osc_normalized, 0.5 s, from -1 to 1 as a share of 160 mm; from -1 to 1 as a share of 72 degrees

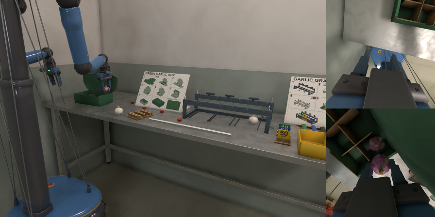R 495 -75 122, 10 1 -100, 92 -39 9, 47. L 274 190 166, 21 0 -98, 0 -100 0, 55. Base. Camera -809 -1180 435, 87 41 -27, 43 -90 1

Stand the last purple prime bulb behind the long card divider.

[0.070, 0.613, -0.066, -0.016, -0.024, 0.287, 0.05, 0.000, 0.000, 0.000, 0.000, 0.000, 0.000, -0.16, 0.000, 0.000, 0.000]
